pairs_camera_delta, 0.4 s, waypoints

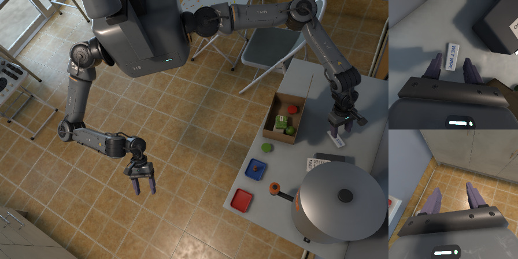R -207 262 1130, 15 95 26, -98 10 19, 60. L 625 9 1133, 31 66 69, -92 39 3, 52. Base. Camera 1217, -22 -42 -88

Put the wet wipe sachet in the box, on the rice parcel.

R: position x=+0 y=+0 z=+0 rotation rx=-0.2 ry=-0.1 rz=-0.2 | L: position x=+9 y=+16 z=+32 rotation rx=+0.0 ry=+0.3 rz=+0.1 grip=-3 | base forward=+0 left=+0 turn_left=+0.1
